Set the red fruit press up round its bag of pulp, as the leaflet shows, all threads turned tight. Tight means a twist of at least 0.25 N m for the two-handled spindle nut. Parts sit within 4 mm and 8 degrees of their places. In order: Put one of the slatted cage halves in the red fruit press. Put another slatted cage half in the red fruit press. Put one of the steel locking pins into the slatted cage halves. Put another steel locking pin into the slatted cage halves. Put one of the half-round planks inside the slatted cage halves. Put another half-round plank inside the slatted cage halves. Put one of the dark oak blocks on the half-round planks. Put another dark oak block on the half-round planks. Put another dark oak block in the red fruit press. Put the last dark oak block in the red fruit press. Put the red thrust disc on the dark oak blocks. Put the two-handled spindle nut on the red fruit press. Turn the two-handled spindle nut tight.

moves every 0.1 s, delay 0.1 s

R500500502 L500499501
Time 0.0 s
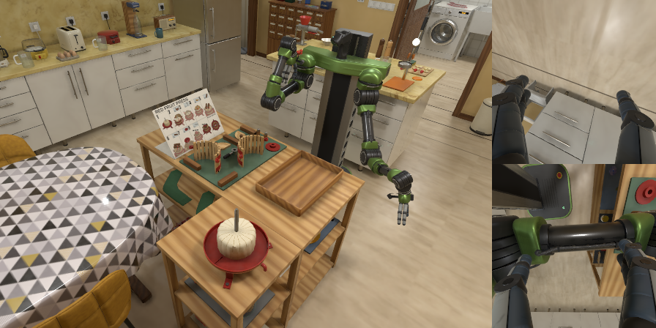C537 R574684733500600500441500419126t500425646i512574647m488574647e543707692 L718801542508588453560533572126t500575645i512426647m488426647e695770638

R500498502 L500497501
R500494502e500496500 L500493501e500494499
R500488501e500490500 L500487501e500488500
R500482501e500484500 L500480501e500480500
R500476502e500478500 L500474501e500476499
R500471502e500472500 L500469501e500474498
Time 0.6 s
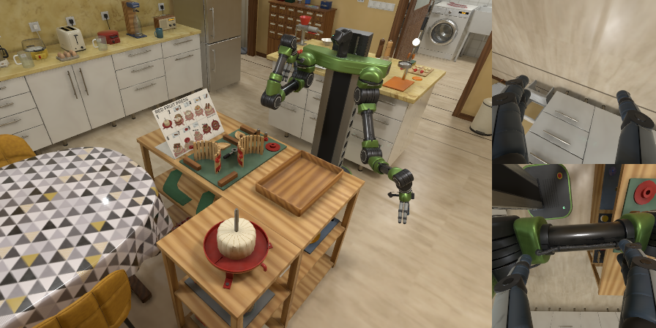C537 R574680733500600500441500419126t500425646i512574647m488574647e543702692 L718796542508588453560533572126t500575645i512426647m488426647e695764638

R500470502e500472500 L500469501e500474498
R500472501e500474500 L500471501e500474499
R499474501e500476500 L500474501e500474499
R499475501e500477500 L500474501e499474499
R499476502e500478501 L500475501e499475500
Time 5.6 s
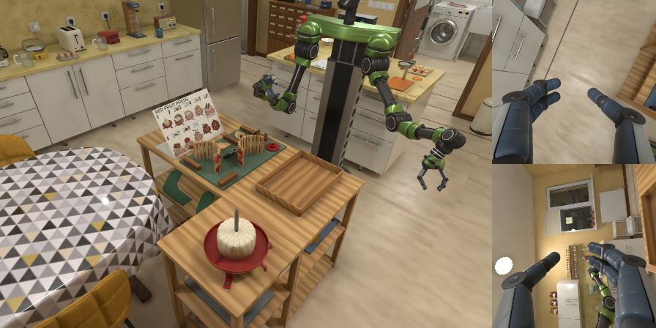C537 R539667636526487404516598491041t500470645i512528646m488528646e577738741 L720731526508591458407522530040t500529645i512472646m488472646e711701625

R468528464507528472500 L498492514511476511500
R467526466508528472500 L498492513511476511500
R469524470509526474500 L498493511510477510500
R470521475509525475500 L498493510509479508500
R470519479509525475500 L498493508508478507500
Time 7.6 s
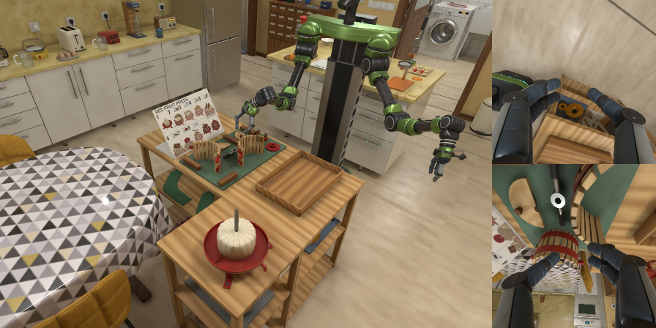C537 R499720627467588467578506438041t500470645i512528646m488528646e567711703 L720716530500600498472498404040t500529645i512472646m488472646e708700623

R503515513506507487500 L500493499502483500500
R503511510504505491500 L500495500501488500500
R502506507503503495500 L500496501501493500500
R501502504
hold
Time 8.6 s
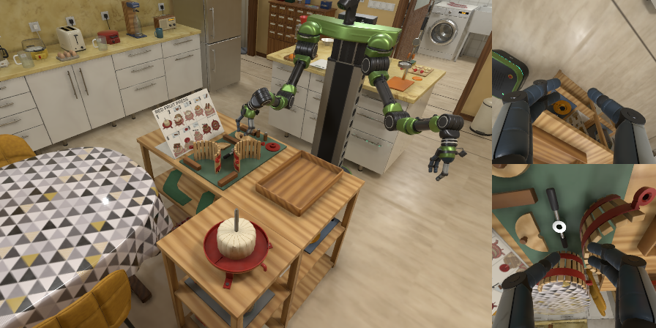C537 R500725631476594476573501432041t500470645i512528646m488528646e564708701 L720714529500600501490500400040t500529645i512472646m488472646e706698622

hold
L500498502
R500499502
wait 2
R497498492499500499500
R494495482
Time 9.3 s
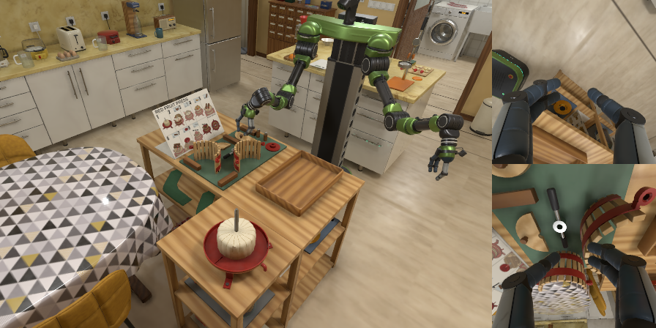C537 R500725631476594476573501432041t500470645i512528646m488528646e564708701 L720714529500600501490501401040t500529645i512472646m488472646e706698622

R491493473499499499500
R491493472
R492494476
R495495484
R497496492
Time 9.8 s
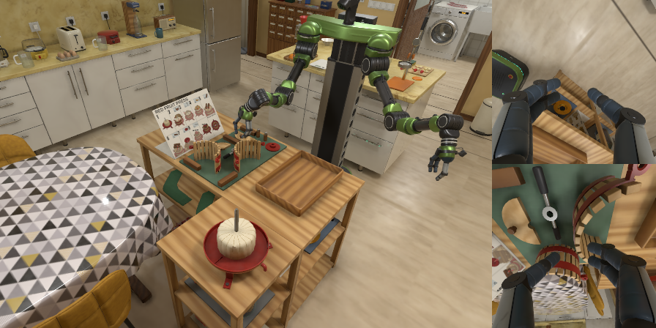C537 R497723619478594475574500433041t500470645i512528646m488528646e561696694 L720714529500600501490501401040t500529645i512472646m488472646e706698622

hold
hold
hold
R499509501t500503500i500496500m500496500
R499519500t500504500
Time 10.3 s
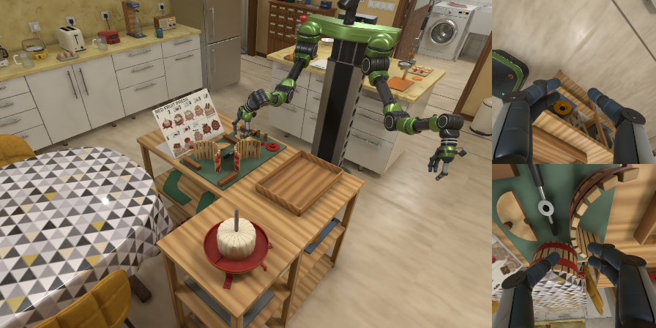C537 R496723618477594474574499433040t500471645i512528646m488528646e561695693 L720714529500600501490501401040t500529645i512472646m488472646e706698622

R499526499500500501500t500504500i500496500m500496500
R499526500t500504500i500496500m500496500
R500523500t500504500i500496500m500496500
R500520501t500504500i500496500m500496500
R500515501t500504500i500496500m500496500
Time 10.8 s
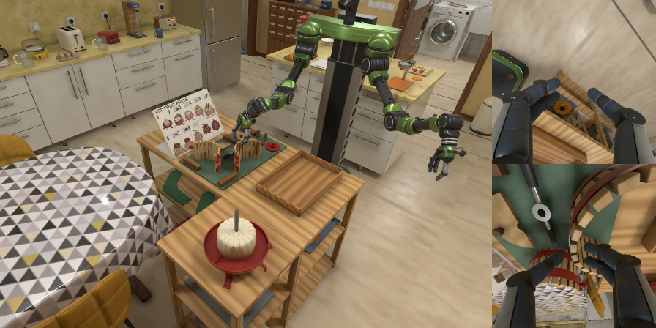C537 R496733617477594475574500432028t500477645i512522646m488522646e562697694 L720714529500600501490501401040t500529645i512472646m488472646e706698622

R500511502t500504500i500496500m500496500
R500506502t500504500i500496500m500496500
Rt500504500i500496500m500496500
Rt500504500i500496500m500496500
Rt500504500i500496500m500496500
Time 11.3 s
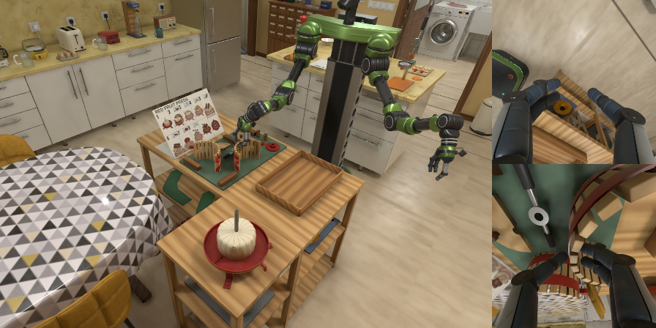C537 R496737617477594475574500433016t500483645i512516646m488516646e562698695 L720714529500600501490500401040t500529645i512472646m488472646e706698622

Rt500504500i500496500m500496500
Rt500504500i500496500m500496500
Rt500499500i500496500m500496500
Ri500496500m500501500
Rt500506498i500497499m500496499
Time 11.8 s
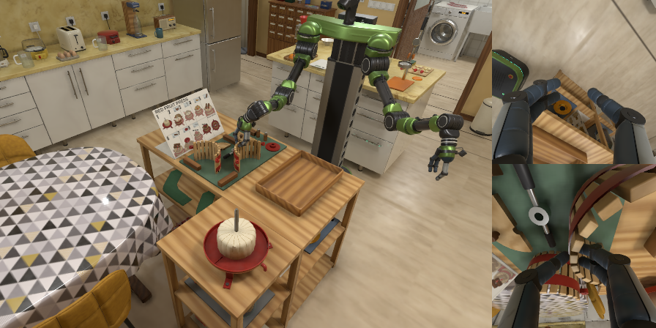C537 R496737617477594475574500433011t500484645i512511647m488513647e562698695 L720714529500600501490500401040t500529645i512472646m488472646e706698622

R500497502t500517493i500491496m500489496 L499499503
R499488502t500525488i500484492m500482492 L498500511498500500500
R500475502t500519491i500487494m500486494 L497501521496500499500
R498460505499499500500t500519491i500485493m500484493 L496503533493500499500
R496452510499497500500t500520490i500482491m500481491 L494505542492500498500
R491446520499493500500t500521489i500478489m500478489 L493506550491500498500
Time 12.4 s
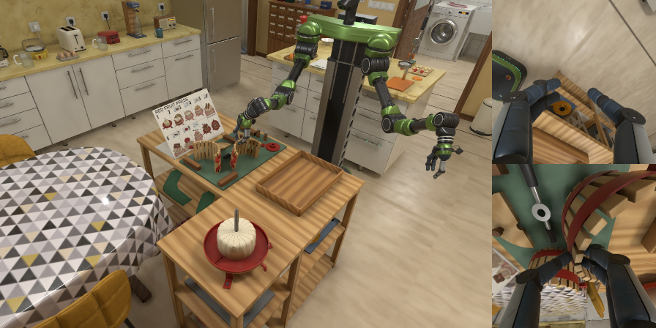C537 R495728617477594474574500433006t500490644i512512647m488513647e561697695 L719715536501600495490495401040t500529645i512472646m488472646e705710630

R486445530499489500500i500477488m500477488 L491507556490500498500
R482445537499487501500t500521489 L491508559489500498500
R481447540499487501500 L491508559489500498500
R480447541499487501500 L492508556490500498500
R481447541498487501500 L493507551491500499500
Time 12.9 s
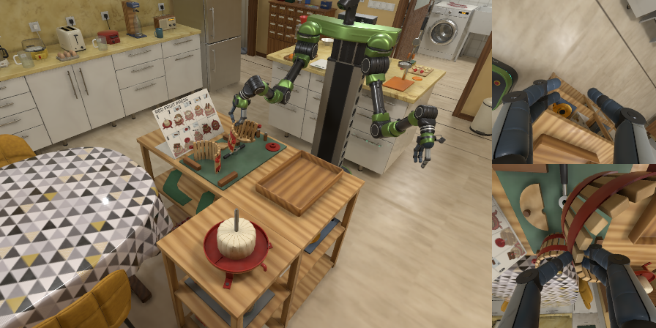C537 R489705631481593469585500447006t500490643i512512647m488513647e554699700 L715718560504597478490478403040t500529645i512472646m488472646e701730652

R480447540498488501500 L493506543492500499500
R480447540498488501500 L494505535494500499500
R480448541498489501500 L496504525496500499500
R480447541498488502500 L498503518497500500500
R481447540498488502500 L499501510
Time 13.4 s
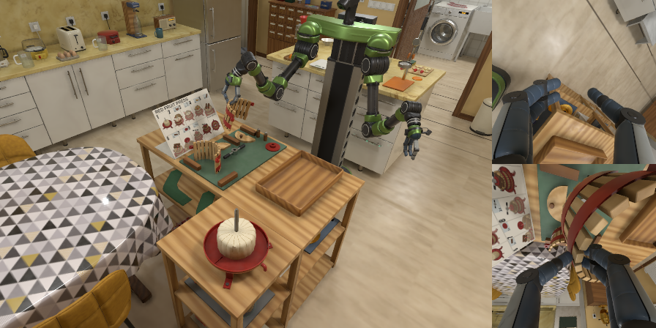C537 R480682648485592464593500463006t500490643i512512647m488513647e543694706 L712721576506594467489468406040t500529645i512472646m488472646e698738668

R481447540498487502500
R482449539498487502500
R483451538497488502500
R485457533497489502500t500520490i500477488
R487464528498491502500
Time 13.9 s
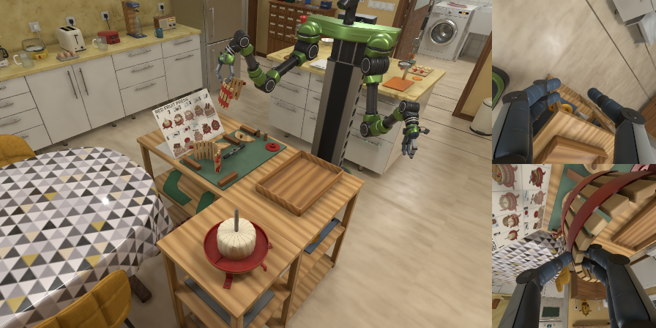C537 R472660665490590458598503482006t500490643i512512647m488513647e529682714 L712721578506594466489467406040t500529645i512472646m488472646e698739669

R491474520498493501500
R495482514
R498489508499498500500
hold
hold
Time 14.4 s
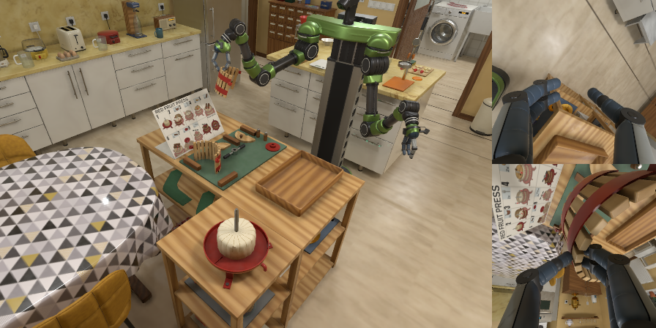C537 R468651672492589456599504490006t500490643i512512647m488513647e525677717 L712721578506594466489467406040t500529645i512472646m488472646e698739669

hold
Rt500519491i500476487m500476487
hold
R502498501 L502500501
hold
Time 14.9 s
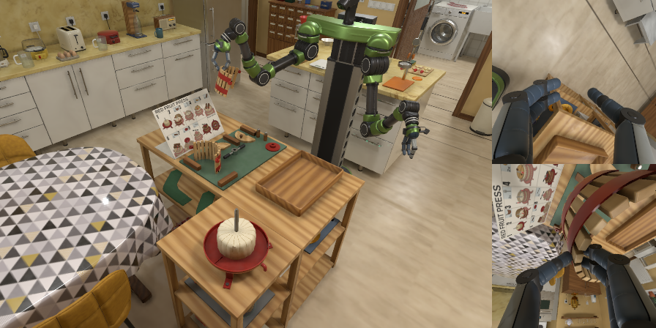C537 R468651672492589456599504490006t500489644i512512647m488512647e525677717 L712721578506594466489467406040t500529645i512472646m488472646e698739669

L502500500
R502498501
hold
hold
hold
B501497496
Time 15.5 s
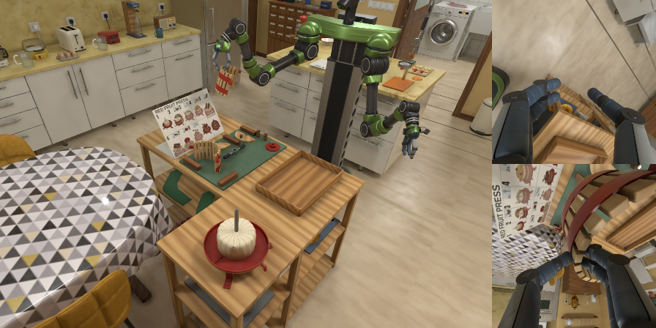C537 R469651672492589456599504490006t500489644i512512647m488512647e525678717 L712721577506594466489467406040t500529645i512472646m488472646e698739669

B503487484
B505474468
B507461453
B509451441
B509445433
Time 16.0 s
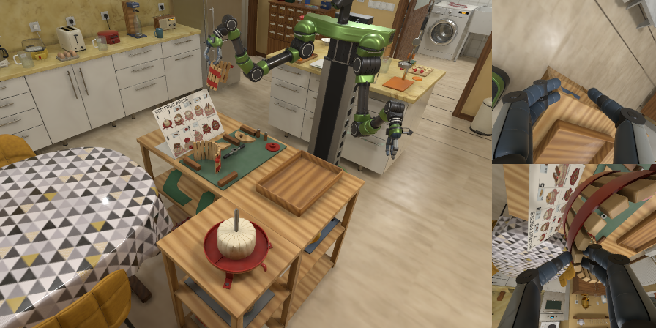C537 R446651703486589458597504477006t500489644i512512647m488512647e508678742 L676722578501594466477467408040t500529645i512472646m488472646e673739672

B509443431
L504500501500500500500 B509445434
B508452441
B507462452
B505474467
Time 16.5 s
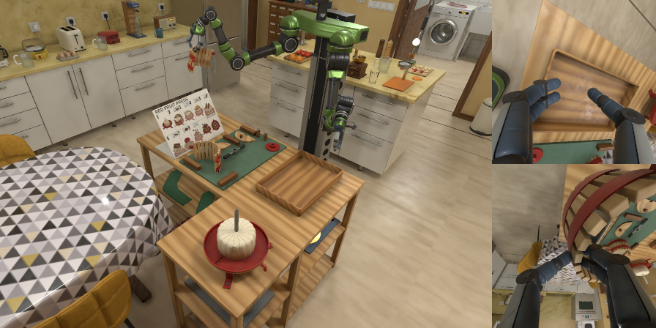C537 R417651767477589461590504456006t500489644i512512646m488512647e486678789 L613721593494594466457467416040t500529645i512472646m488472646e632739683

B503487484
B502494494
Rt500519491i500476486 B506490496
B511481493
B517471489
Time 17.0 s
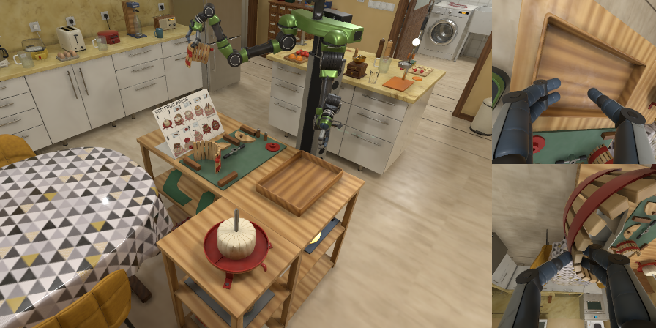C537 R414649776475589463588505453006t500489644i512511646m488512646e483677797 L603722596492594467454467417040t500529645i512472646m488472646e624739686

B521462485
B525454482
B528449479
B531445478
B533442477
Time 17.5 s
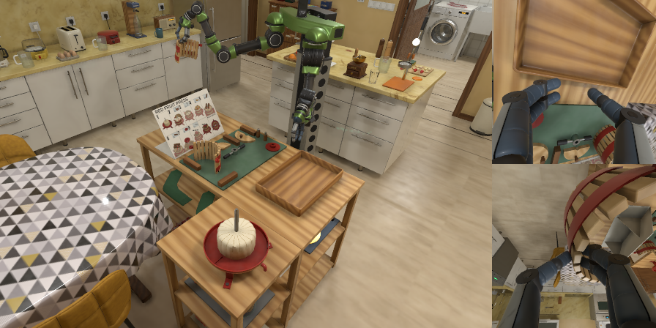C537 R390651804473589464585504447006t500489644i512511646m488512646e464678817 L567722611490594468449467421040t500529645i512472646m488472646e599739698

B533440476
B533439475
B533440475
B532443476
B529447478
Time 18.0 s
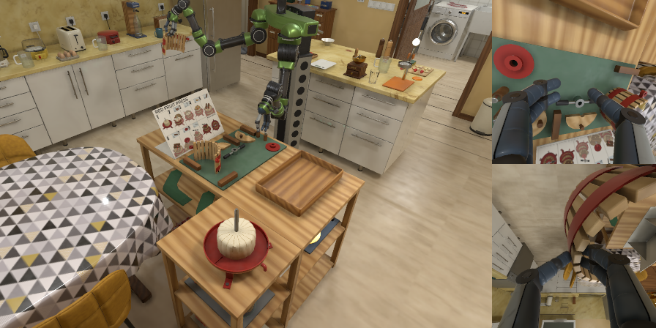C537 R360651847470589467579504439006t500489644i512511646m488512646e432678855 L517721638487594468441467426040t500529645i512472646m488472646e554739723

B526452481
B523459484
B519467486
B514475489
Rt500519492m500476487 B509483493
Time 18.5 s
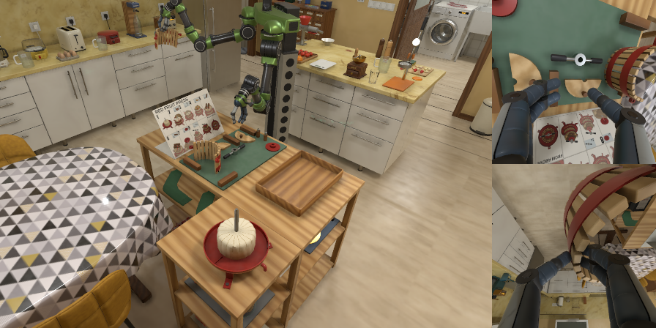C537 R344651873468589468575504434006t500489644i512511646m488512646e417678877 L489721656486594469437467430040t500529645i512472646m488472646e530739738

hold
hold
hold
hold
hold
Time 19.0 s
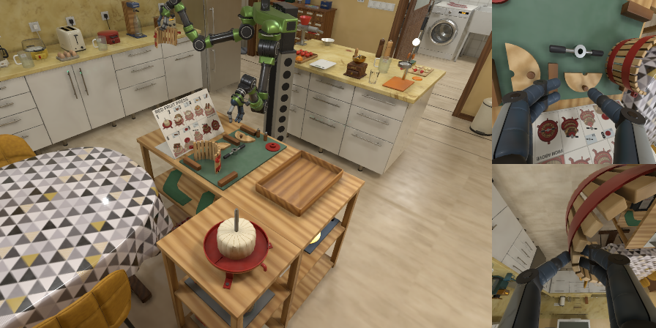C537 R344650874467589469575504434006t500488645i512510646m488511646e416677879 L488722656485594470437467430040t500529645i512472646m488472646e529739740

hold
hold
hold
hold
hold
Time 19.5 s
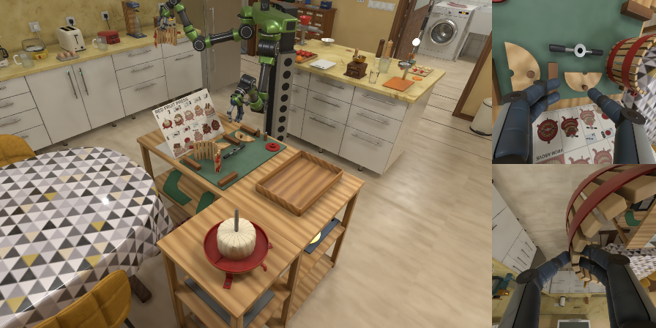C537 R343651875468589469575504434006t500488645i512510646m488511646e416678879 L487721657485594469437467430040t500529645i512472646m488472646e528739740

hold
hold
L496499492502500499500
L491499482504500498500
L484499471506500497500
L480500464507500497500
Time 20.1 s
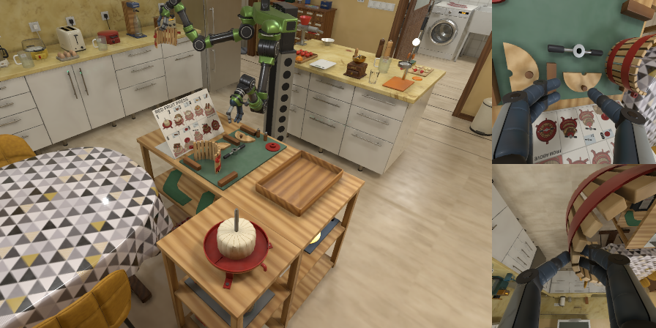C537 R343651875468589469575504434006t500488645i512510646m488511646e416678879 L485721653487595472436471429040t500529645i512472646m488472646e526736734

L476500457508501496500
L474499453509501496500
L472499450510501495500
L472499449510500495500
L473499452509500496500
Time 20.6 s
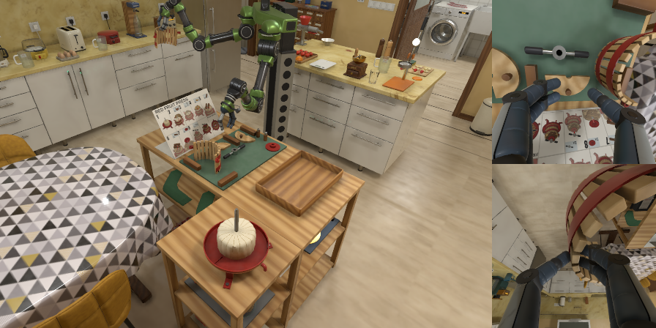C537 R343651875468589469575504434006t500488645i512510646m488511646e416678879 L474722633494599487434486426040t500529645i512472646m488472646e515721713

L475499456508500496500
L479499463506501497500
L483498470505501498500
L488499479503500499500
L492499486502500499500
